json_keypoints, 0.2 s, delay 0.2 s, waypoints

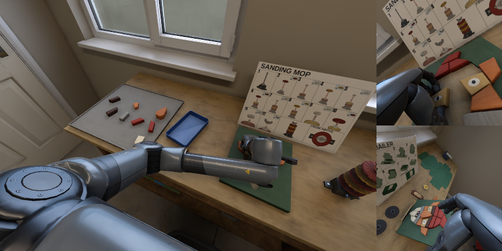R 489 -586 1181, -12 21 -97, -13 -97 -19, 96, tips 17 -13 122, 29 106 123, 6 107 125, -18 107 121. L 521 -84 796, 1 0 -100, -98 -20 -1, 15, tips 17 -25 108, 26 -66 109, 6 -45 63, -14 -42 56. Base. Head 22 48. Camera 123 29 1342, 62 25 -74, 37 -93 0
{"right": {"points": [503.4, -611.3, 1297.0, 496.1, -529.6, 1191.9, 481.0, -642.4, 1169.3], "thumb": [16.9, -12.7, 121.9], "index": [29.1, 106.0, 123.5], "middle": [5.6, 107.0, 124.6], "ring": [-18.0, 106.8, 121.1]}, "left": {"points": [520.8, -84.8, 916.2, 504.5, -87.8, 796.0, 538.4, -81.0, 796.3], "thumb": [17.0, -24.6, 108.1], "index": [25.7, -66.5, 109.5], "middle": [5.6, -44.9, 63.5], "ring": [-13.5, -42.5, 56.4]}, "base": [0.0, 0.0, 0.000], "head": [0.384, 0.839]}

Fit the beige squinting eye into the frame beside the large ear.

{"right": {"points": [503.2, -611.0, 1296.7, 495.9, -529.4, 1191.6, 480.8, -642.1, 1169.0], "thumb": [16.8, -12.7, 121.9]}, "left": {"points": [520.1, -82.0, 941.1, 496.6, -86.5, 821.0, 544.3, -76.4, 821.2], "thumb": [16.9, -14.6, 108.1], "index": [26.9, -77.8, 109.2], "middle": [5.6, -44.4, 68.5], "ring": [-13.5, -41.0, 61.4]}, "base": [-0.4, 0.0, 0.001], "head": [0.382, 0.839]}
